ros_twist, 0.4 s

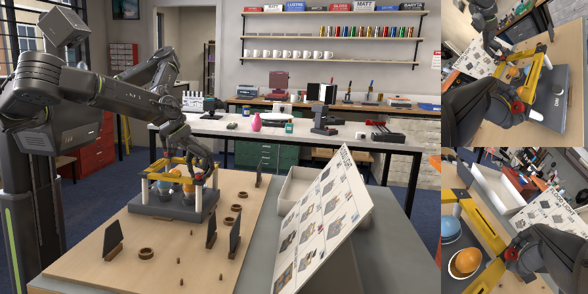R 592 -120 160, -2 0 -100, 97 24 -2, 18, tips 11 24 104, 20 54 105, 6 54 106, -8 34 51, -17 33 46. L 425 53 160, -1 2 -100, -77 63 2, 18, tips 13 -24 104, 20 -54 105, 6 -54 105, -8 -33 51, -18 -33 46. Base. Camera 860 -964 476, -23 94 -26, 97 25 3

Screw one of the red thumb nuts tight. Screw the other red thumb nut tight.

right_twist: {linear: {x: -0.002, y: -0.002, z: -0.001}, angular: {x: 0.00, y: 0.00, z: -1.82}}
right_gripper: {position: 0.003}
right_thumb: {thumb_x: 0.002, thumb_y: 0.001, thumb_z: -0.001}
right_index: {index_x: 0.000, index_y: -0.003, index_z: 0.000}
right_middle: {middle_x: 0.000, middle_y: 0.000, middle_z: 0.000}
right_ring: {ring_x: 0.000, ring_y: 0.002, ring_z: -0.009}
right_little: {little_x: 0.000, little_y: 0.001, little_z: -0.003}
left_twist: {linear: {x: 0.002, y: 0.001, z: 0.000}, angular: {x: 0.00, y: -0.01, z: -1.75}}
left_gripper: {position: 0.003}
left_thumb: {thumb_x: -0.002, thumb_y: 0.000, thumb_z: -0.001}
left_index: {index_x: 0.000, index_y: 0.000, index_z: 0.000}
left_middle: {middle_x: 0.000, middle_y: 0.000, middle_z: 0.000}
left_ring: {ring_x: 0.000, ring_y: 0.000, ring_z: -0.004}
left_little: {little_x: -0.001, little_y: 0.000, little_z: -0.003}
cmd_vel: {linear: {x: 0.000, y: 0.000}, angular: {z: 0.000}}
